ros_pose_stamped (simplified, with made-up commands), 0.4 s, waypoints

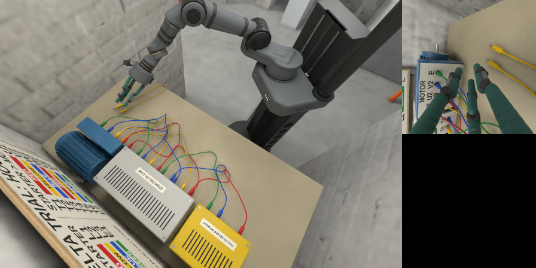R 807 -94 102, 74 35 -57, 11 -90 -41, 30. Base. Camera 586 518 831, -13 -43 -90, -97 25 3
pose: {position: {x: 0.8068, y: -0.0936, z: 0.1021}, orientation: {x: -0.885, y: 0.039, z: -0.411, w: 0.215}}
gripper: {position: 0.0303}
base: {forward: 0.0000, left: 0.0000, turn_left: 0.000}

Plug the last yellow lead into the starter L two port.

pose: {position: {x: 0.8213, y: -0.1084, z: 0.0341}, orientation: {x: -0.885, y: 0.036, z: -0.410, w: 0.215}}
